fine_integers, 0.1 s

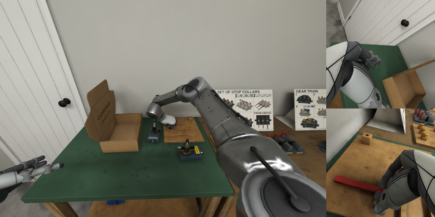R 699 -515 17, 32 -24 -92, -63 -78 -1, 1, tips 18 38 122, 19 62 123, 7 48 68, -11 47 60. L 519 90 257, 43 -86 -29, -77 -51 37, 104, tips 9 10 133, 25 -112 135, 6 -113 135, -11 -113 131. Base. Camera 131 -53 572, 72 -50 -49, -57 -82 0
69850,-51547,1733,27915,-9869,5899,55,1766,3827,12197,1889,6176,12339,701,4828,6791,-1088,4704,6032,51931,9031,25724,18960,-6997,10971,10370,877,988,13310,2492,-11247,13484,649,-11253,13532,-1139,-11323,13129,0,0,0

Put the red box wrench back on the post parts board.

69841,-51647,1513,27867,-9952,5931,0,2035,6147,11115,2388,3983,10943,702,4806,6768,-1087,4712,6034,51934,9011,25747,18958,-7000,10976,10370,878,986,13311,2493,-11249,13484,649,-11252,13532,-1138,-11322,13129,-8,6,0
